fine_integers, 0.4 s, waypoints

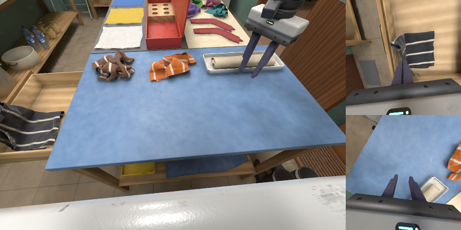R 514 -298 936, 0 0 -100, 86 51 0, 40. L 481 615 811, 2 19 -98, 3 -98 -19, 3. Base. Head -5 56. Camera 141 -6 1250, 56 -5 -83, -9 -100 0
51400,-29803,93629,-15620,-27255,10,3982,48081,61453,81064,-29458,-358,-378,260,0,0,0,-874,9767

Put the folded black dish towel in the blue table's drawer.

51420,-29795,93665,-15619,-27250,2,3982,48856,53275,74979,-29133,-533,-95,0,1,-3,0,-877,9764
